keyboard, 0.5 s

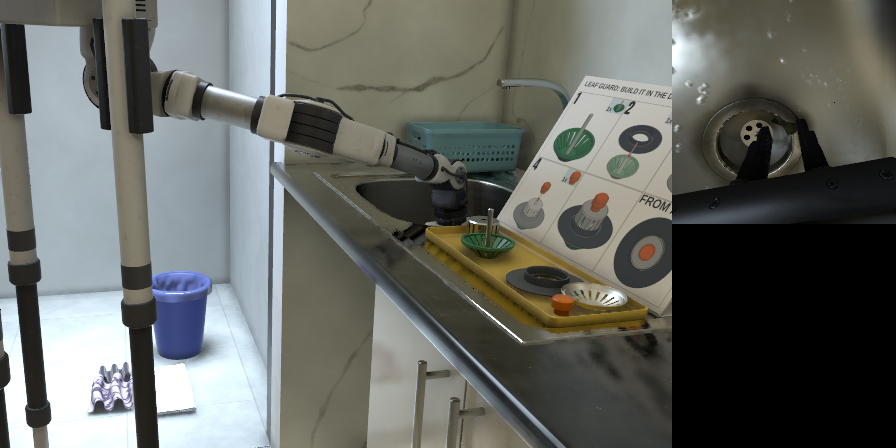R 280 516 1422, 18 98 -1, 98 -18 -4, 30. Base. Camera 1196, 1 28 96, 100 -4 0

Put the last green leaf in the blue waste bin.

> a1 r4 s11 x1
